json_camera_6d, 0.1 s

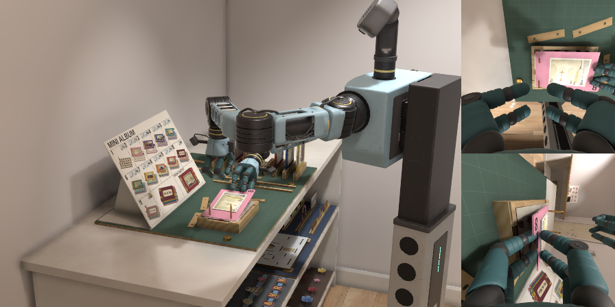R 27 120 2080, -34 63 -70, -13 -76 -63, 3, tips 19 -9 129, 19 10 130, -19 10 130, -19 -10 130. L -34 77 1911, 1 95 32, 36 -30 88, 21, tips 19 19 109, 19 -18 109, -19 -18 109, -19 18 109. Base. Camera 1669, 0 -95 -32
{"right": {"position": [0.027, 0.120, 2.080], "rotation": [0.932, 0.125, -0.339, -0.127, -0.765, -0.632], "gripper": 0.003, "thumb": [0.019, -0.009, 0.129], "index": [0.019, 0.010, 0.130], "middle": [-0.019, 0.010, 0.130], "ring": [-0.019, -0.010, 0.130]}, "left": {"position": [-0.034, 0.077, 1.911], "rotation": [-0.933, -0.111, 0.344, 0.361, -0.300, 0.883], "gripper": 0.021, "thumb": [0.019, 0.019, 0.109], "index": [0.019, -0.018, 0.109], "middle": [-0.019, -0.018, 0.109], "ring": [-0.019, 0.018, 0.109]}, "base": [0.000, 0.000, 0.000]}

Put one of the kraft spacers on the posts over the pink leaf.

{"right": {"position": [0.036, 0.111, 2.101], "rotation": [0.933, 0.122, -0.339, -0.136, -0.752, -0.645], "gripper": 0.004, "thumb": [0.019, -0.009, 0.130], "index": [0.019, 0.011, 0.130], "middle": [-0.019, 0.011, 0.130], "ring": [-0.019, -0.009, 0.130]}, "left": {"position": [-0.034, 0.077, 1.911], "rotation": [-0.933, -0.111, 0.344, 0.361, -0.300, 0.883], "gripper": 0.021, "thumb": [0.019, 0.018, 0.109], "index": [0.019, -0.018, 0.109], "middle": [-0.019, -0.018, 0.109], "ring": [-0.019, 0.019, 0.109]}, "base": [0.000, 0.000, -0.001]}
